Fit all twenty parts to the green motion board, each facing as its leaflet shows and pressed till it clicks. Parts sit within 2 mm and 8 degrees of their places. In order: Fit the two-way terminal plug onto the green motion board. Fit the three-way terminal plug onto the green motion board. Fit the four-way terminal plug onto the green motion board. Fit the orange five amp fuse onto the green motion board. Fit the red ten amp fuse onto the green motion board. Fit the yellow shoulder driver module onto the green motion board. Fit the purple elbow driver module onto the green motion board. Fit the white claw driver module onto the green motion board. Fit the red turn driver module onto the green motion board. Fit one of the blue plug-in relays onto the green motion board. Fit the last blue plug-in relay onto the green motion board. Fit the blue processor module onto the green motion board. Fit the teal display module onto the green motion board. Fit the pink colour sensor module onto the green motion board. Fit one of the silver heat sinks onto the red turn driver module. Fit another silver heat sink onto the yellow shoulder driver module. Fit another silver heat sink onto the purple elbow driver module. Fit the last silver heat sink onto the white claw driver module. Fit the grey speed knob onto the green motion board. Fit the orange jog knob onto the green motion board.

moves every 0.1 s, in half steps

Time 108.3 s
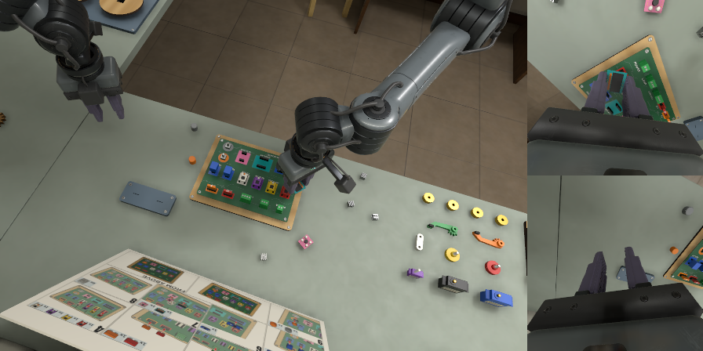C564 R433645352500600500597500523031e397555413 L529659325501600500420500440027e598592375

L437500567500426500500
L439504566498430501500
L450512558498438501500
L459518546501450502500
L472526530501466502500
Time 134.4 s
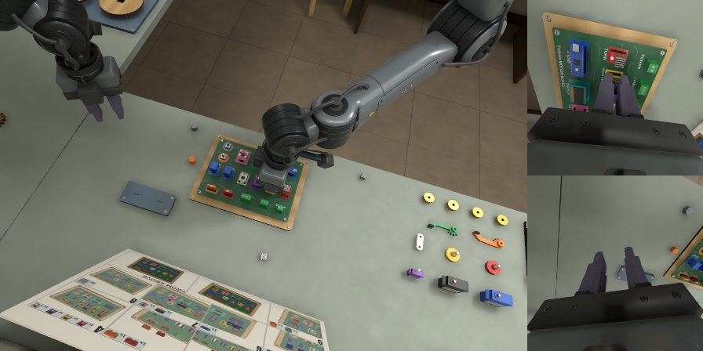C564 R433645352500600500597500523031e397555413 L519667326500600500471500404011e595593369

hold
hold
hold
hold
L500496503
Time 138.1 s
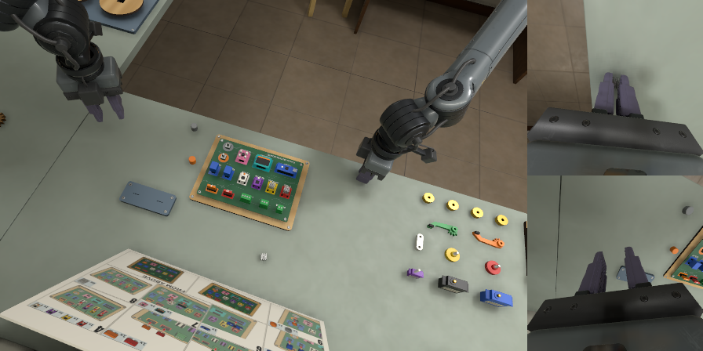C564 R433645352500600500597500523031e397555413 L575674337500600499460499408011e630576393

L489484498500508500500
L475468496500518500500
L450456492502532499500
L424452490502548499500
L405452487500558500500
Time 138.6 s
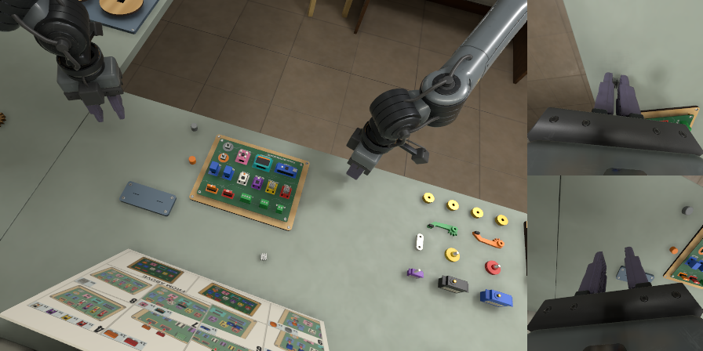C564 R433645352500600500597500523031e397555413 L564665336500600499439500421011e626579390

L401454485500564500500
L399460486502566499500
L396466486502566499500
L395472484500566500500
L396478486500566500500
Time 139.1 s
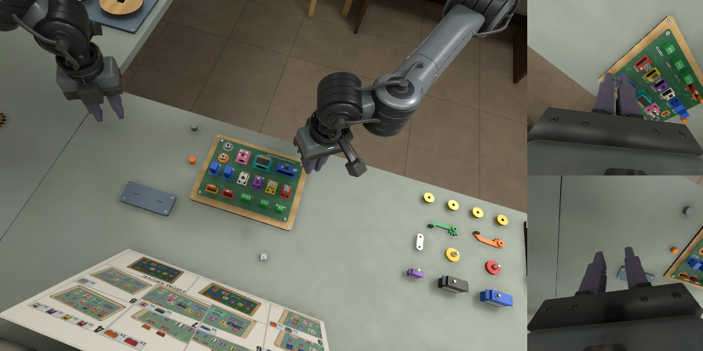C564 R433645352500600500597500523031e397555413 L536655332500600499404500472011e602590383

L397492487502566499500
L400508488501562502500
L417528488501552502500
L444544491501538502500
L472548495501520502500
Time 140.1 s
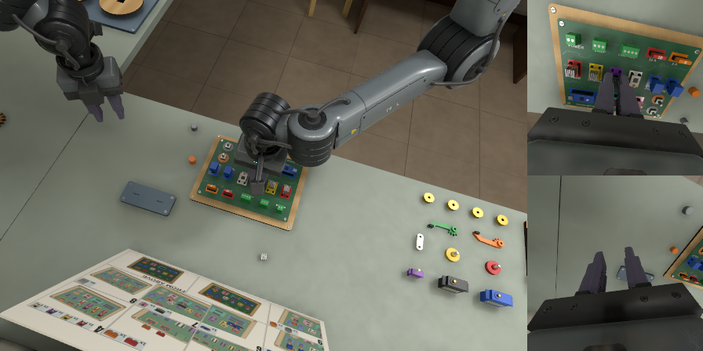C564 R433645352500600500597500523031e397555413 L511664328500600500404500528011e587592355

L500506500
L500512500
L500510500
L500508500
L500510500
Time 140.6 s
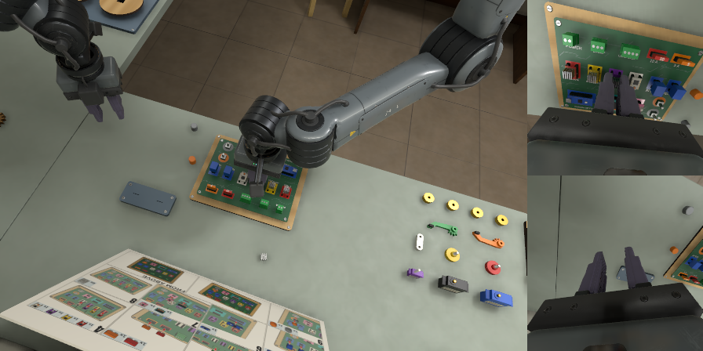C564 R433645352500600500597500523031e397555413 L511667328500600500404500528011e588592353

L502512499
L503512500
L504516502
L503516500
L503514500
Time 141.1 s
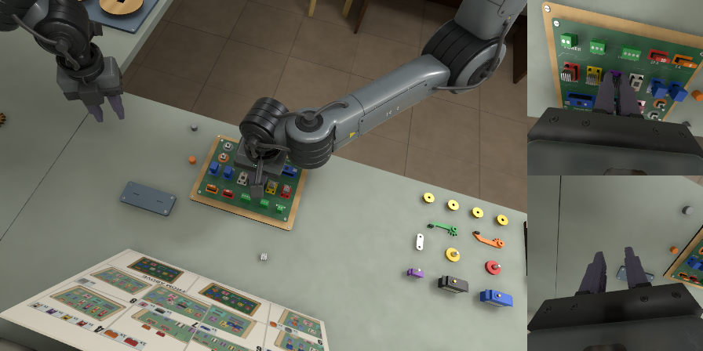C564 R433645352500600500597500523031e397555413 L511668328500600500404500528011e588592352

L503506500
L500500500500500500500
L500498500
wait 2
L500498500500500500510
hold
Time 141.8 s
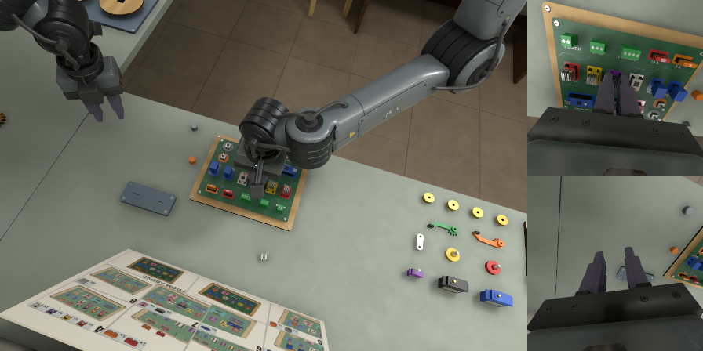C564 R433645352500600500597500523031e397555413 L511667328500600500404500528011e588592353

hold
hold
hold
hold
R511506505500502500500 L500488497
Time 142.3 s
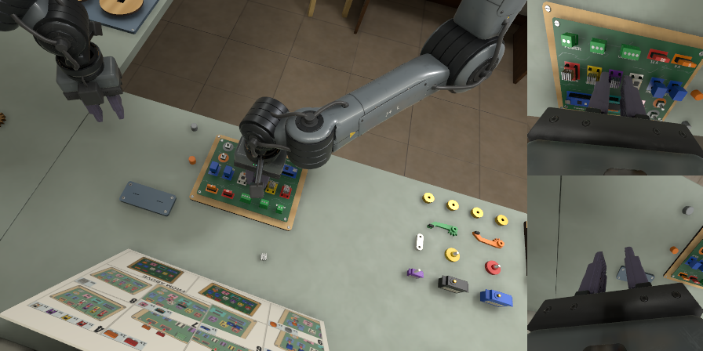C564 R433645352500600500597500523031e397555413 L511667328500600500404500528021e588592353

R528516512500508500500 L502466489500498500500
R554532520500514500500 L506460464500490500505
R576546527500518500500 L509468427500482500500
R592554532500524500500 L513486395500476500500
R599558535500526500500 L513512380500472500500
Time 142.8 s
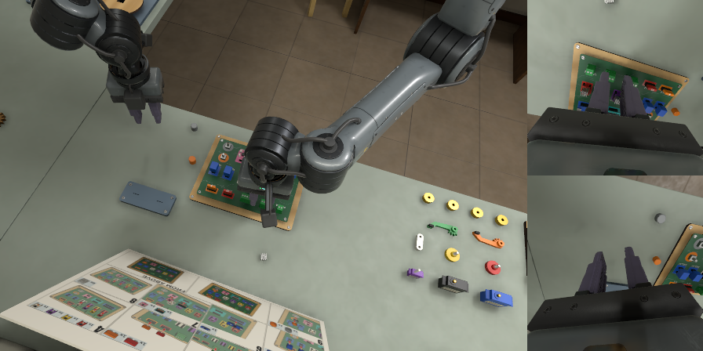C564 R452657359500600500600500506031e404564415 L513660310499600500401499514022e582592355

R594556536500524500500 L513528387499472498500e490486428
R582548532500520500500 L512530403499476498500
R564536528500516500500 L506528427500482500500
R544526517498512501500 L506522447498488501500
R526516509497506500500 L504514468498492501500
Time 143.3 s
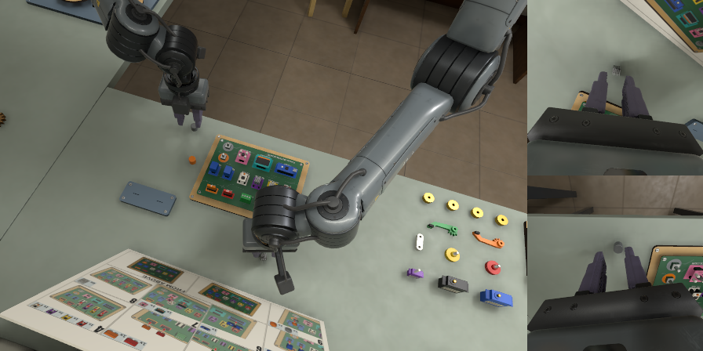C564 R470667366499600500600501490031e416574419 L515667288500600500400500496026e579588338

R512506506499502498500 L502508486
hold
hold
hold
hold
L498512501
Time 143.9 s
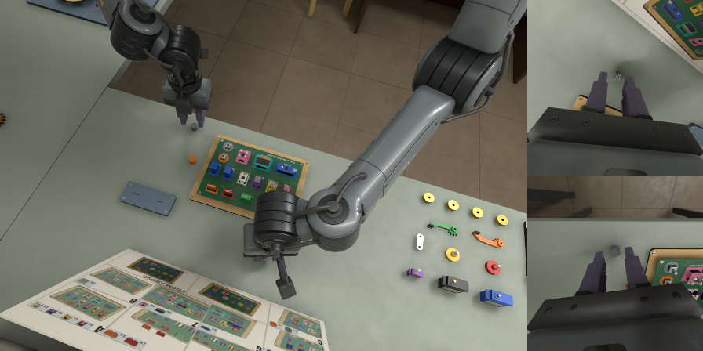C564 R471668366500600500599500490031e416574419 L515668287500600500400500495026e579588337

L496522501500498500500
L497524500
L499520498
L502516499
L500510500498500501474
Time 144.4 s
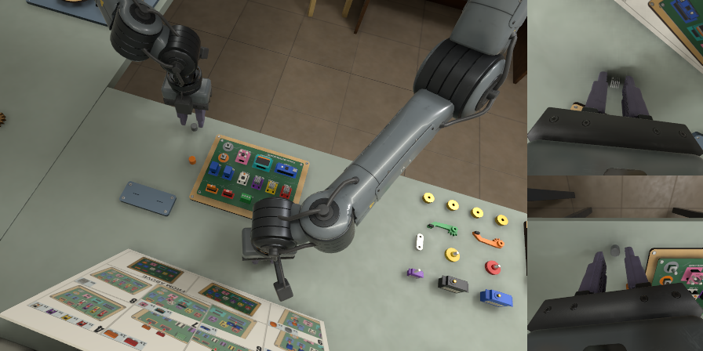C564 R471668366500600500599500490031e416574419 L515674287500600500400500494026e579587335

hold
hold
L500500500
hold
hold
L500498503
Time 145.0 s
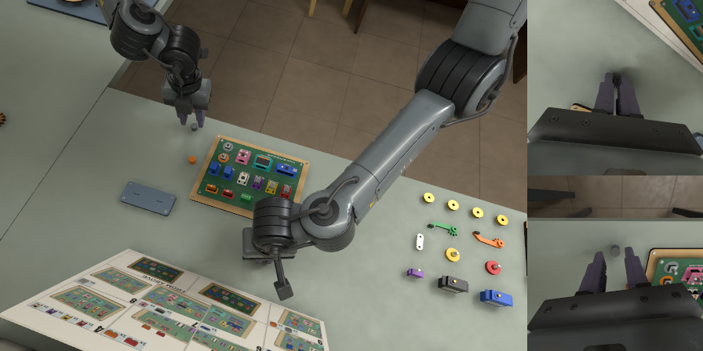C564 R471668366500600500599500490031e416574419 L515674287500600499400500494011e579587335

L497484512500502500500
L493468525500506500500
L488454548502512499500
L479448574502516499500
L473452593500520500500
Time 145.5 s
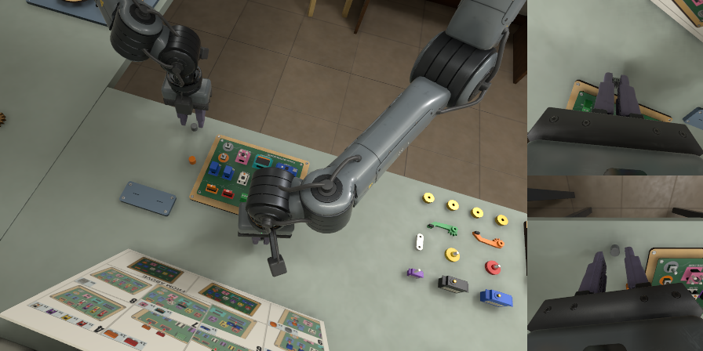C564 R471668366500600500599500490031e416574419 L512664298499600500400499502011e580590344

L470458603502524499500
L470468605502526499500
L468480604502524499500
L475504589500520497500
L479526567500516500500
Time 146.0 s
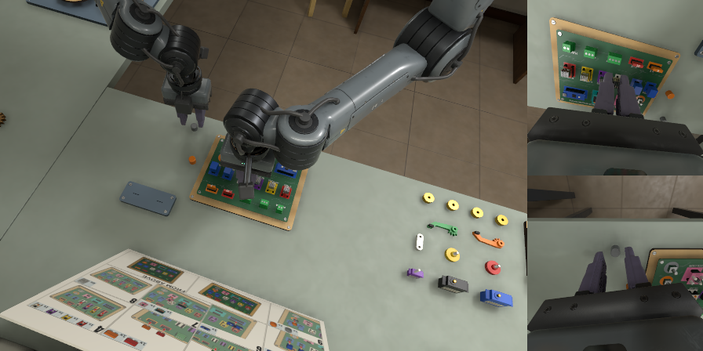C564 R471668367500600500599500490031e416574419 L504658326500600500403500524011e578593358

L488534535500510500500
L498534514
L501522504
hold
hold
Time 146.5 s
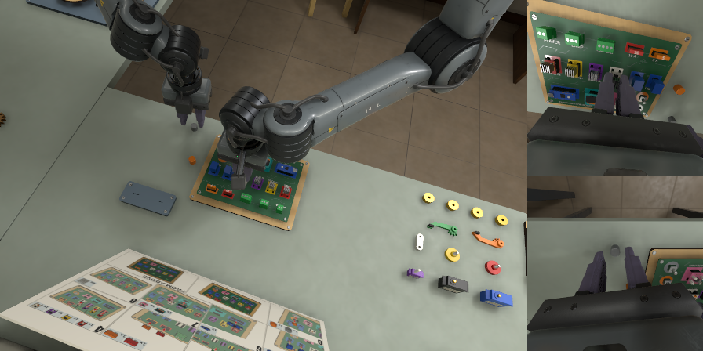C564 R471668366500600500599500490031e416574419 L503665331500600500404500528011e581592352

hold
L500504500
L500510500
L500510500
L500510500
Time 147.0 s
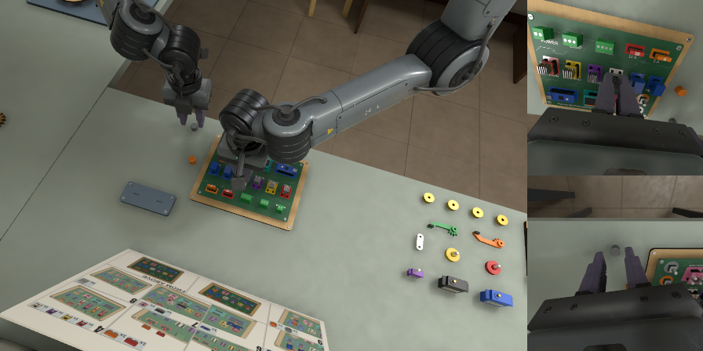C564 R471668366500600500599500490031e416574419 L502666331500600500404500528011e581592351

L500510500
L502510499e503498500
L503512500
L504518502
hold
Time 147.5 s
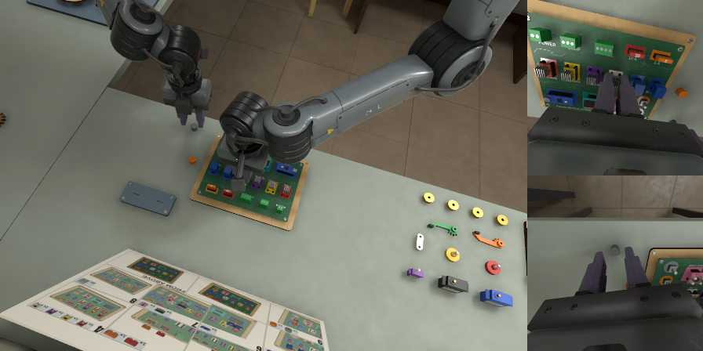C564 R471668366500600500599500490031e416574419 L502667330500600500404500528011e582591350

L504514502
L501506502
L501500502
L501498502
hold
hold
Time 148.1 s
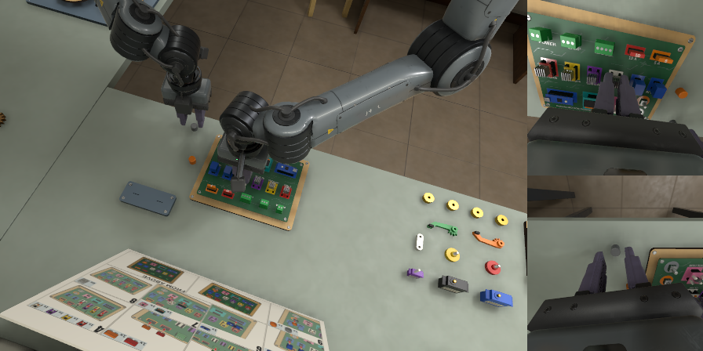C564 R471668366500600500599500490031e416574419 L502667330500600500404500528011e582592351

R500512500
R500524500
R502526499
R502522499
R501516502
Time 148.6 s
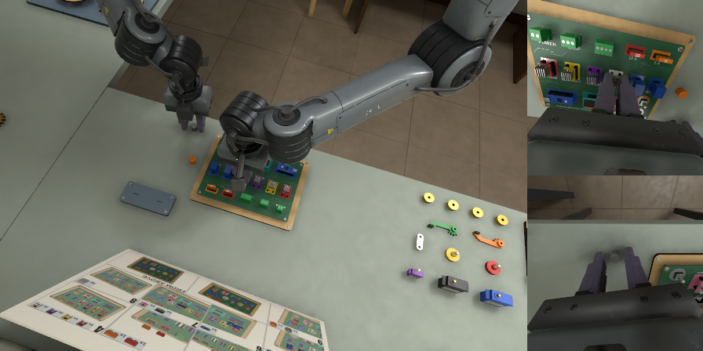C564 R471673366500600500599500490031e416575418 L502667330500600500404500528011e582592351

R500508500500500500469 L500498500502500499510
R500504500
hold
hold
hold
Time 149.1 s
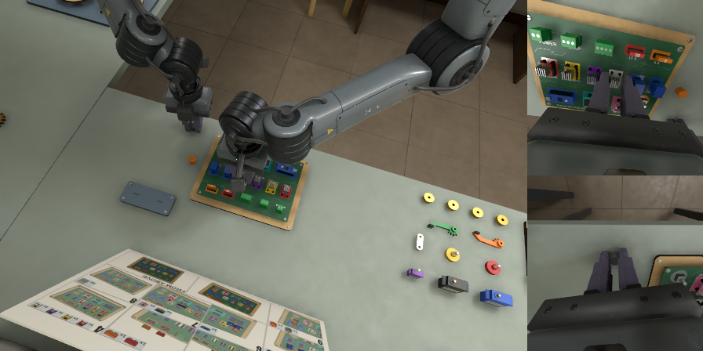C564 R471674366500600500599500490015e417575418 L502667330501600500404500528021e581592351

hold
R502498499 L501498502
R511482495 L501478502
R522464487 L504458499500494500509
R545456470 L526458491500470500500
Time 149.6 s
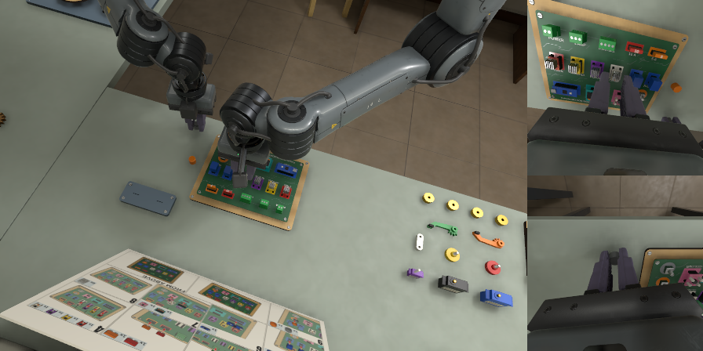C564 R474669364500600500599500490014e418576418 L503661330500600500403500523021e581592356

R569456456 L550468484500442500500
R580466450e594558470 L572476480499426498500
R573480455e590548468 L575480478499420498500
R550496467e558528471 L571484479500418500500
R530510481 L569486480500418500500
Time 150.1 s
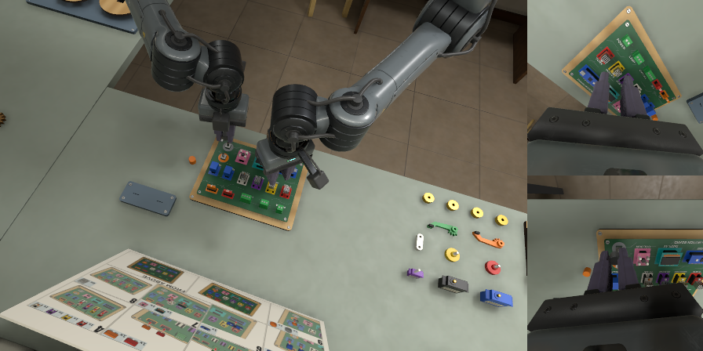C564 R492663353500600500599500490014e439588411 L523655325500600501412500452029e590593374

R513510491 L569486480499418498500
L569486480499418498500
L571486479499418498500
L571488479499418498500
L571488479498418501500
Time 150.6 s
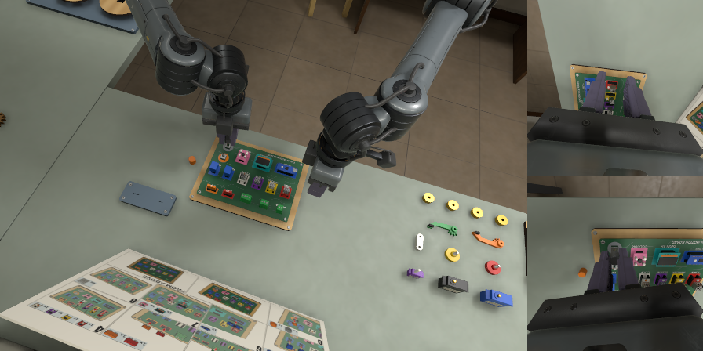C564 R493664352500600500599500490014e439588409 L542651319500600500474500404030e596590387

L571488479498420501500
L571490479500420500500
L571490479500418497500
L569488480499418498500
L571488479499420498500
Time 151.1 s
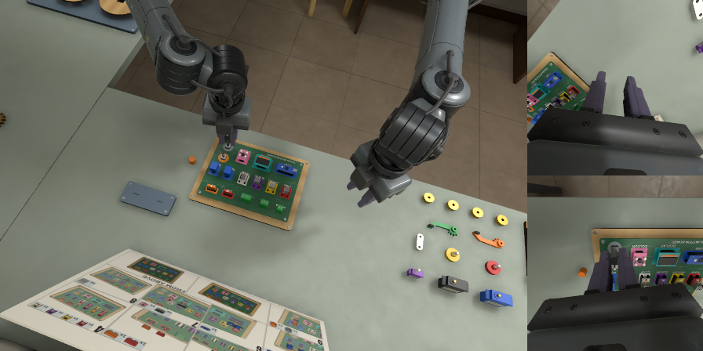C564 R493664352500600500599500490014e439588409 L562648313500600500550500414030e593588397

L569490480500420500500
L566492479500422500500
L560492481499432498500
L550492484499444498500
L536494489500456500500
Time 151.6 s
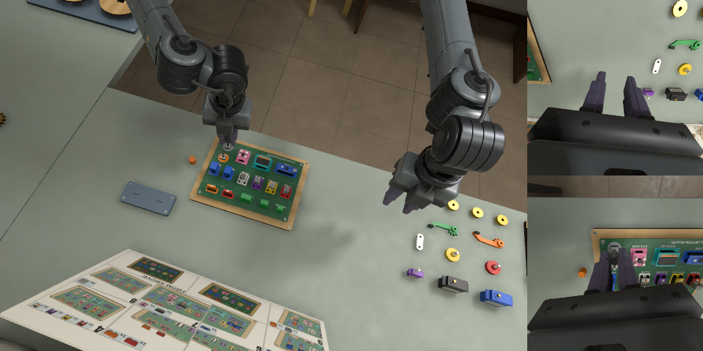C564 R493664352500600500599500490014e439588409 L579645309500600500593500462030e587587399

L524496493500470500500
L514498495
R500500500
L500500500500500500500
hold
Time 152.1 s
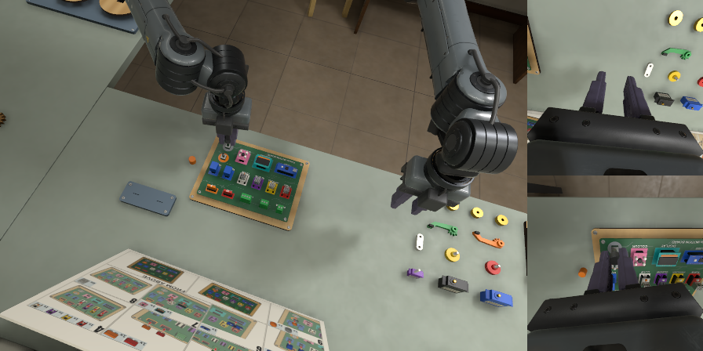C564 R493664352500600500599500490014e439588409 L581645308499600500596500471030e585588398

hold
R500506500
R500510500
R499508498
R500508500
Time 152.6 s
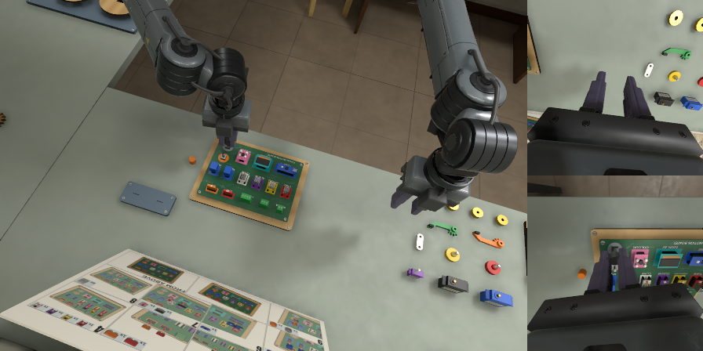C564 R493666352500600500599500490014e438588408 L581645308500600500596500471030e585587398

R500508500
R500508500
R500506500
R500504500
R500504500
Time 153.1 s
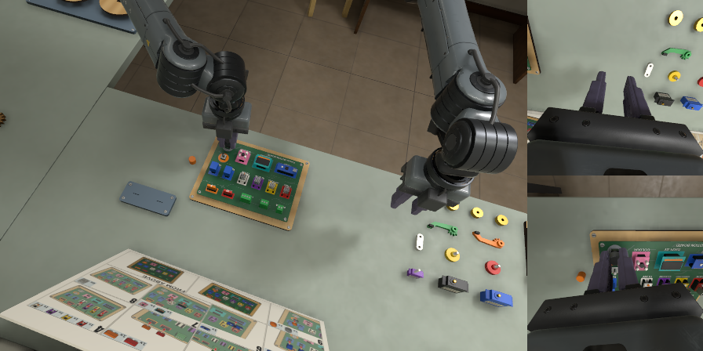C564 R493667352500600500599500490014e436587407 L581645308500600500596500471030e585587398

R500502500
hold
hold
R500506500
R500512500
R498514501
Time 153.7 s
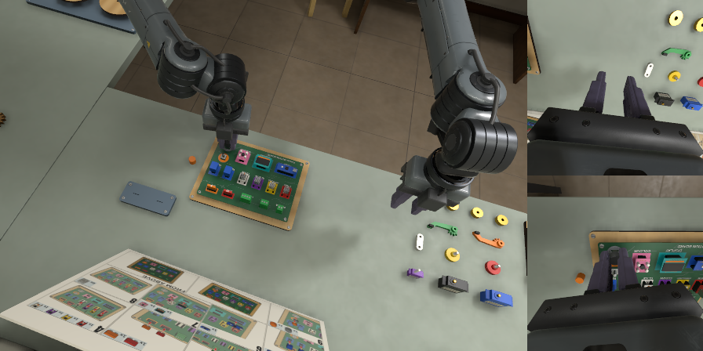C564 R493669352500600500599500490014e435587406 L581645308500600500596500471030e585587398

R498516501
R498516501
R498514501
R500504500
R500496500
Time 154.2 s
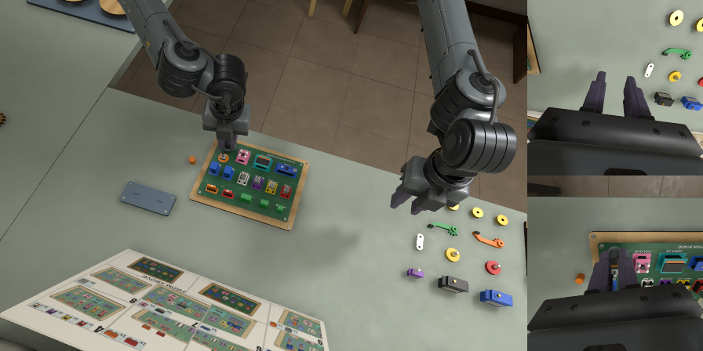C564 R493669352500600500599500490014e435587407 L581645308500600500596500471030e585588398

R500494500
hold
hold
R500494500500500500510
hold
hold
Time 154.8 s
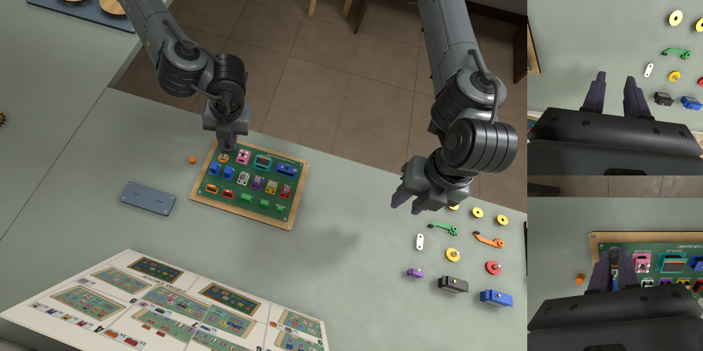C564 R493669352500600500599500490014e435587407 L581645308500600500596500471030e585588398

hold
hold
hold
R501498502
R497478500
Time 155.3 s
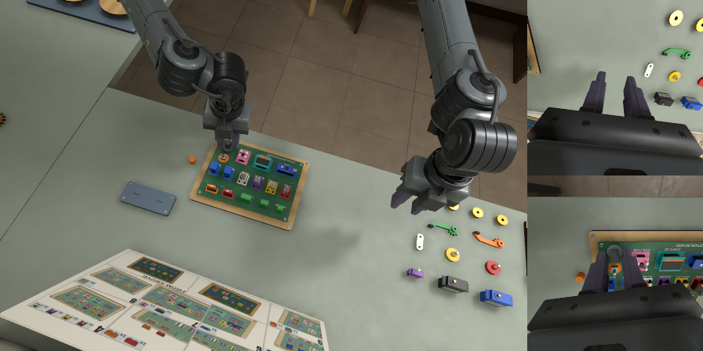C564 R493667352500600500599500490024e436587407 L581645308500600500596500471030e585587398

R489460495500502500500
R460464482500510500500
R428482468501518502500e533508523
R418506465501520502500e500500507
R430528471500518500500
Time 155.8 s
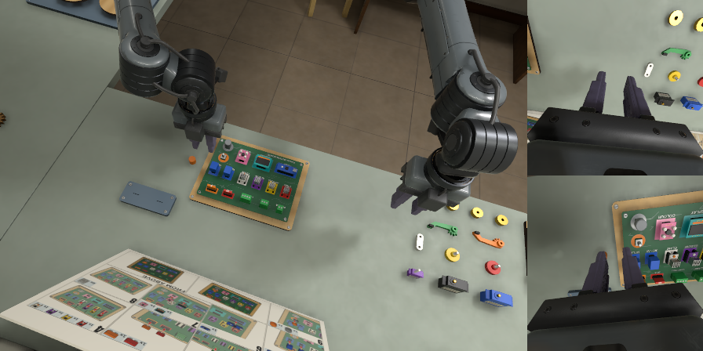C564 R478663346500600500597500477024e442589413 L581645308499600500596500471030e585587398

R450534479500512500500
R471530487500506500500
R488518494
R496504498498502501500
hold
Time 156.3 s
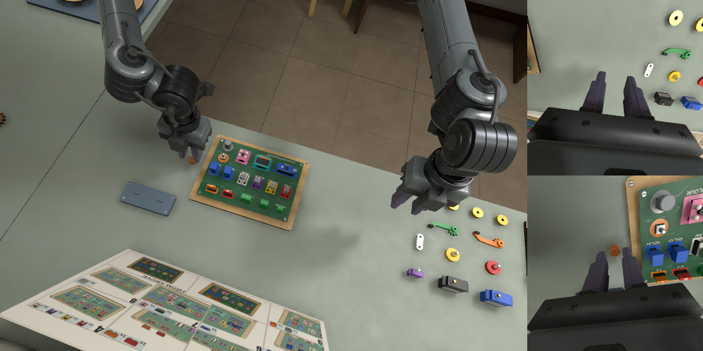C564 R472668343500600500596500472024e435587411 L581645308500600500596500471030e585588398

hold
R500512500
R500524500
R499526498
R500522500
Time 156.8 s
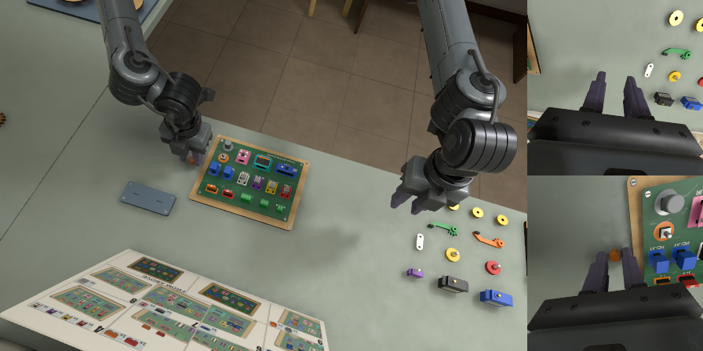C564 R472672343500600500596500472024e433586410 L581645308500600500596500471030e585588398

R500514500
R500508500
R500504500
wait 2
R500500500500500500475
hold
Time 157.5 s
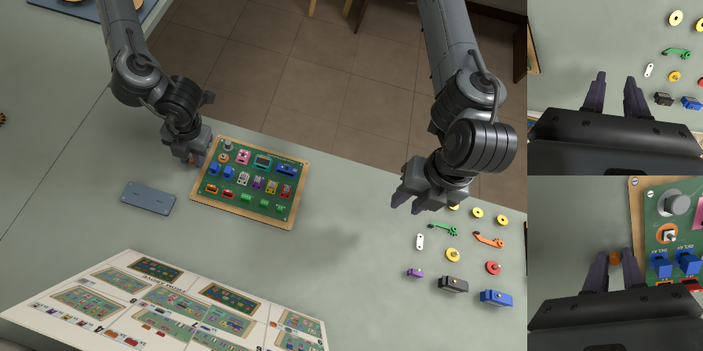C564 R472674343500600500596500472024e432586409 L581645308500600500596500471030e585588398

hold
hold
hold
hold
R500490500
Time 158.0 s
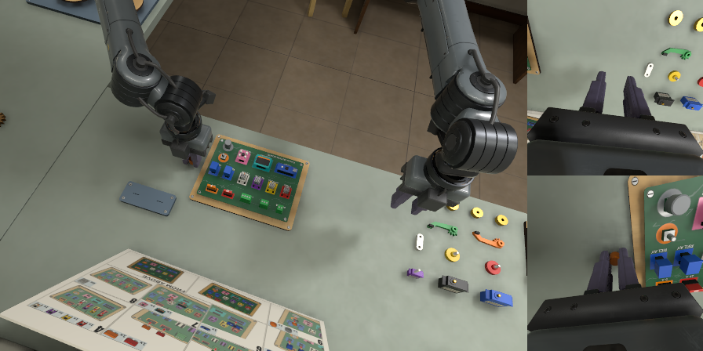C564 R472674343500600500596500472015e432586409 L581645308500600500596500471030e585588398

R503470500
R517450503
R540438504
R558452505e589528515
R570482504e568518506
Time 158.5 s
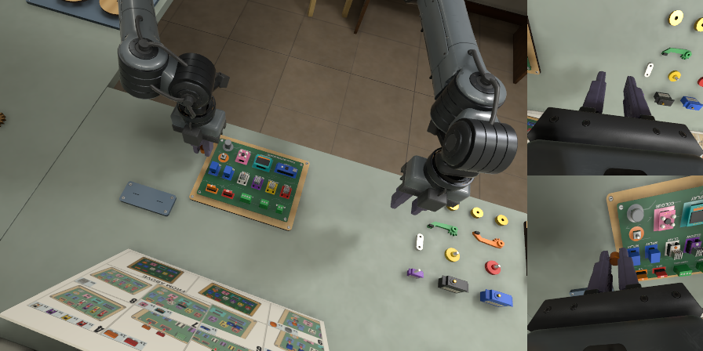C564 R482662344500600500596500472015e445590413 L581645308500600500596500471030e585588398

R563506506e524506493
R544514503e493500483
R524512503e486498488
Re494498495
hold
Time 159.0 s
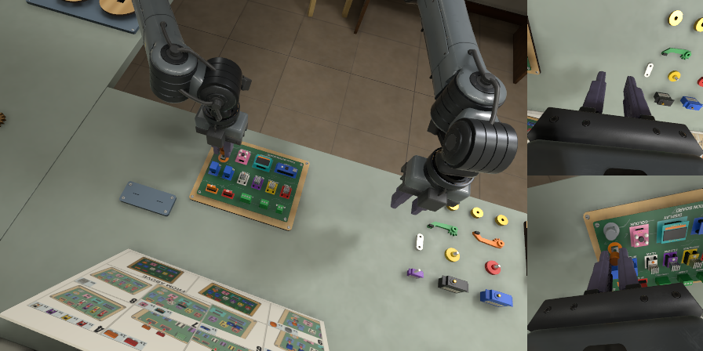C564 R491664345500600500596500472015e446590411 L581645308500600500596500471030e585588398

hold
R500506500
R500510500
R499510498
R500508500
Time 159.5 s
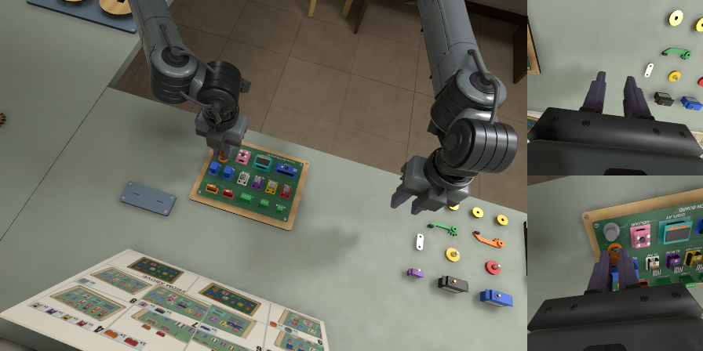C564 R490666344500600500596500472015e444590410 L581645308500600500596500471030e585588398

R501508502
R500508500
R500508500
R500506500
hold
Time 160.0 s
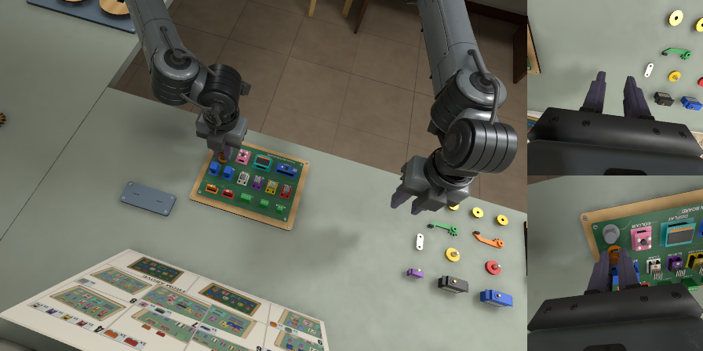C564 R490668345500600500596500472015e442590409 L581645308500600500596500471030e585588398

hold
hold
R500506500
R500514500
R500516500
R498516501
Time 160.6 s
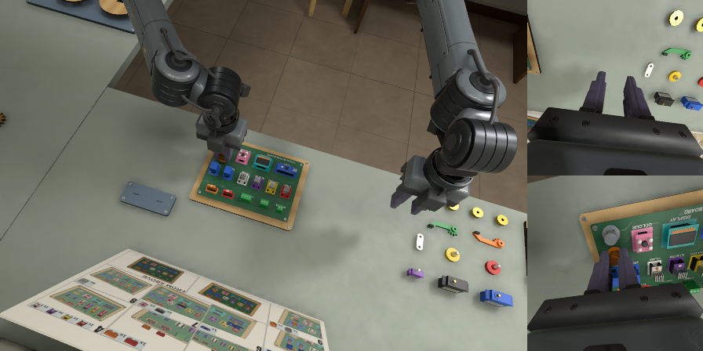C564 R490669345500600500596500473015e441589408 L581645308499600500596500471030e585588398

hold
R500514503
R501504502
R500496500
R500494500502500499500
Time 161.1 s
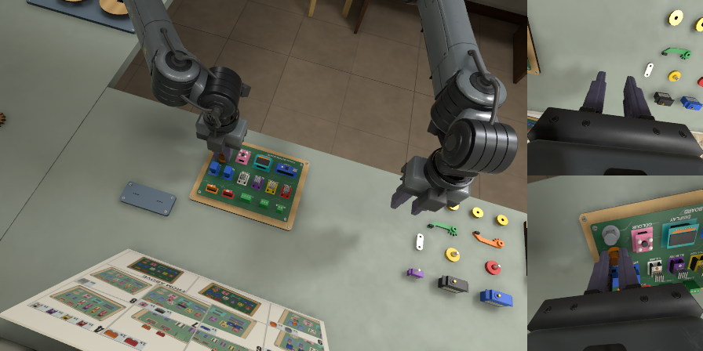C564 R490669345500600500596500472015e441589408 L581645308500600500596500471030e585588398

hold
hold
R500494500500500500510
hold
hold
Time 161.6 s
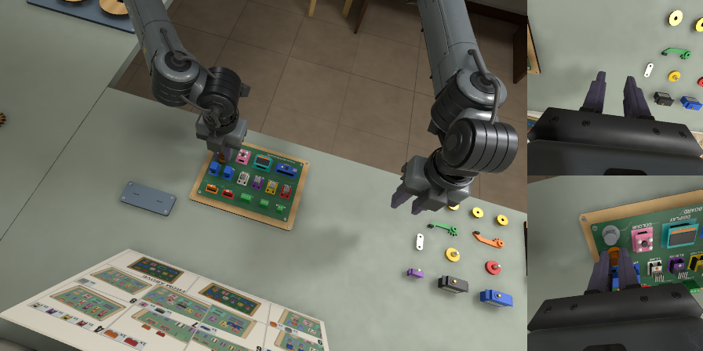C564 R490669345500600500596500472015e441589408 L581645308500600500596500471030e585588398

hold
hold
hold
R501498502
R501482502
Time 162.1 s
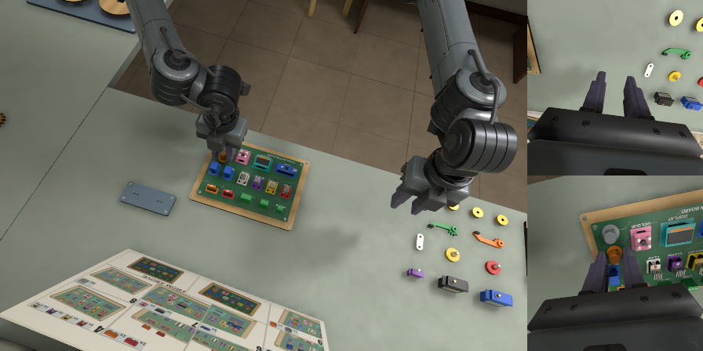C564 R491667345500600500596500472025e443590409 L581645308500600500596500471030e585588398

R504464499500504500540
R519446499500514500540
R532432500500524500540e628510556
R546432502501538502540
R554438503501548502540
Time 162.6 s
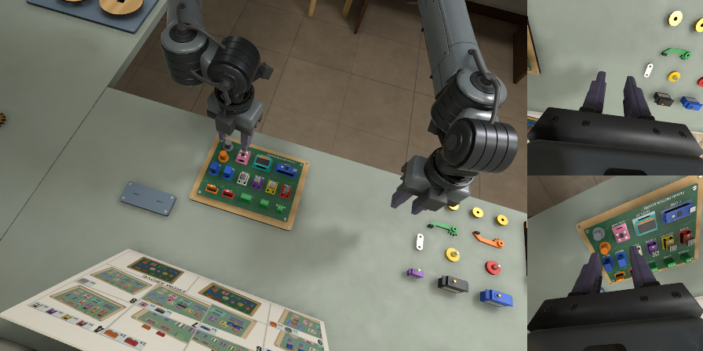C564 R499651345501600500587499451050e468592420 L581645308500600500596500471030e585588398

R552448500501546502540
R544460500501538502536
R536474502500528500500
R526484501498520501500
R513492501500512500500
